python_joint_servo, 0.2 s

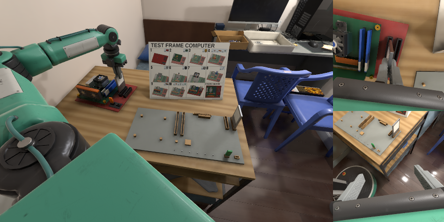R joints 133 72 -124 119 -50 54 137, 502 -244 287, 18 66 -73, 97 -22 4, 110. L joints 91 90 -91 89 90 -89 21, 462 679 128, 0 0 -100, 38 -93 0, 6. Torso joints 602. Base. Head 40 47. Camera 114 52 573, 52 44 -73, 64 -77 0
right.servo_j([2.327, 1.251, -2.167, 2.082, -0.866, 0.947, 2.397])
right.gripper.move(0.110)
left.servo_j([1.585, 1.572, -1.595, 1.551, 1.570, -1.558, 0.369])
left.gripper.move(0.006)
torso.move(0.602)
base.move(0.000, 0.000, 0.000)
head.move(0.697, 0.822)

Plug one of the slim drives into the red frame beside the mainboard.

left.servo_j([1.583, 1.570, -1.596, 1.549, 1.571, -1.556, 0.359])
left.gripper.move(0.000)
